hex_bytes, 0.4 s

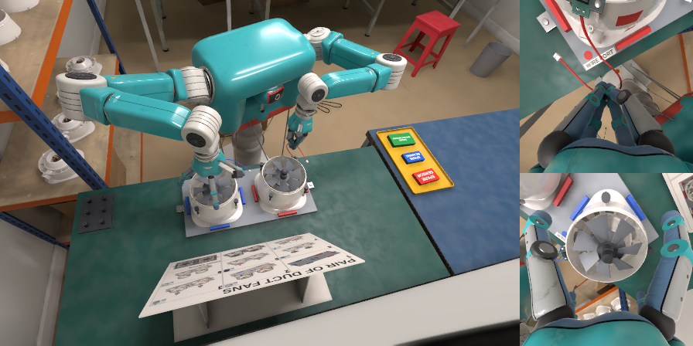R -94 617 366, 0 100 1, -97 0 -24, 126, tips 0 -85 115, 85 0 115, 0 85 115, -86 0 115. L 161 687 563, -11 98 -17, -86 -18 -49, 0, tips 0 5 126, 7 0 128, 0 -5 128, -7 0 128. Base. Camera 764, 5 84 54, 100 -6 0

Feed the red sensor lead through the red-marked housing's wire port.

8008008008008008000008008008008008008008008008008008008007E57C67509F5524D41FFF8007677A07428007628008F57718E780076A800800800
